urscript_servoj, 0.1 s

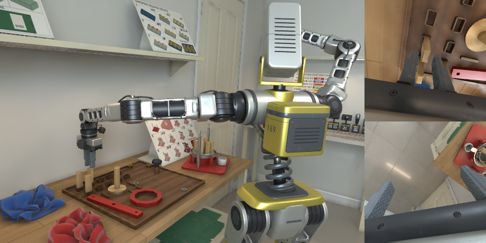R joints -22 143 53 83 -42 108 -144, 378 -244 518, 0 0 -100, 0 100 0, 110. L joints 65 82 -78 52 -85 78 -81, 337 678 109, 0 0 -100, -76 -65 0, 24. Torso joints 465. Base. Camera -788 583 522, 95 -26 -20, -26 -97 4
servoj([-0.3755, 2.4883, 0.9167, 1.4541, -0.7318, 1.8856, -2.5180]) # right
rq_move(0) # right
servoj([1.1403, 1.4300, -1.3691, 0.8999, -1.4789, 1.3597, -1.4055]) # left
rq_move(200) # left
set_torso([0.465])
set_base([0.000, 0.000, 0.0000])

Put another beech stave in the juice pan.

servoj([1.1050, 1.4130, -1.3793, 0.8789, -1.4549, 1.3187, -1.4147]) # left
set_base([0.000, 0.000, 0.0003])
